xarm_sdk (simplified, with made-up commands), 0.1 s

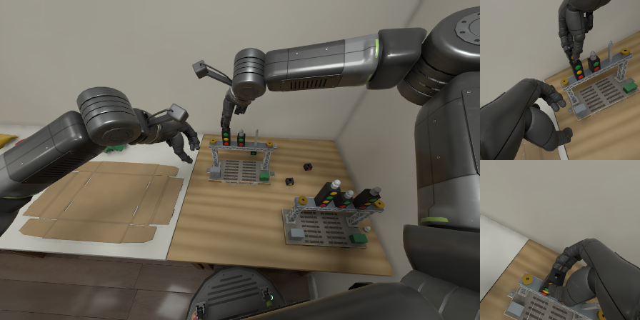R 553 -60 257, 4 27 -96, 97 -23 -2, 21, tips 15 28 125, 24 64 125, 6 64 126, -10 43 56, -22 42 51. L 445 55 238, -8 -25 -97, -97 26 2, 36, tips 15 -21 124, 24 -72 126, 7 -72 125, -10 -40 66, -21 -39 60. Base. Head -11 46. Camera 107 -15 584, 63 -13 -76, -19 -98 1
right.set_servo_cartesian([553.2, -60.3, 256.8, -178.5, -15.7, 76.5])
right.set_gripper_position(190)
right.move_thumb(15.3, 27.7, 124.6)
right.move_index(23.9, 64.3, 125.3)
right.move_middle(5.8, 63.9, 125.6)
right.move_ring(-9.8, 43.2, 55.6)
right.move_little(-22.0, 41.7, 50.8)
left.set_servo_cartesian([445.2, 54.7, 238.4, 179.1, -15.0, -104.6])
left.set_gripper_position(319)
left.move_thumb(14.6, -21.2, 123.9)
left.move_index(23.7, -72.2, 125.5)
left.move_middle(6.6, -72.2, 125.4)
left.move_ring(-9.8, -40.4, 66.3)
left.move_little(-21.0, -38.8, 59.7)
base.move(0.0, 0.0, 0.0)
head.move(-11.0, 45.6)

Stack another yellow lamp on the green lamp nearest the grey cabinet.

right.set_servo_cartesian([553.0, -60.8, 250.7, -178.6, -15.7, 76.5])
right.set_gripper_position(61)
right.move_thumb(17.3, 48.2, 118.5)
right.move_index(22.7, 55.1, 122.6)
right.move_middle(5.5, 53.9, 121.6)
right.move_ring(-9.9, 42.5, 55.8)
right.move_little(-21.7, 41.7, 50.8)
left.set_servo_cartesian([445.4, 54.9, 238.2, 179.1, -15.0, -104.6])
left.set_gripper_position(321)
left.move_thumb(14.7, -21.1, 123.9)
left.move_index(23.7, -72.8, 125.5)
left.move_middle(6.5, -72.9, 125.4)
left.move_ring(-9.8, -39.7, 66.1)
left.move_little(-21.6, -38.7, 59.6)
base.move(-0.1, 0.0, 0.0)
